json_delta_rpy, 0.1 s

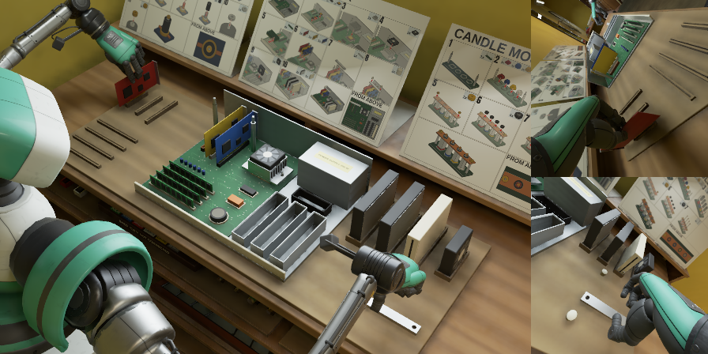R 460 -507 59, 0 -1 -100, 100 0 0, 18, tips 17 24 107, 17 70 107, 6 44 74, -10 40 66, -21 39 59. L 646 368 93, 34 0 -94, 0 100 0, 0, tips 15 -38 126, 24 -52 126, 7 -52 126, -10 -40 66, -22 -39 60. Base. Camera -251 -771 1026, 58 45 -68, 61 -79 0

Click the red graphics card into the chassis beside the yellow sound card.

{"left": {"position": {"x": 0.1, "y": -0.6, "z": 5.9}, "thumb": {"thumb_x": 1.0, "thumb_y": -6.1, "thumb_z": -2.3}, "index": {"index_x": -0.8, "index_y": 3.5, "index_z": -1.2}, "middle": {"middle_x": -0.4, "middle_y": 3.2, "middle_z": -1.4}, "ring": {"ring_x": 0.0, "ring_y": 0.0, "ring_z": -1.6}, "little": {"little_x": 0.4, "little_y": -0.5, "little_z": -1.0}}}
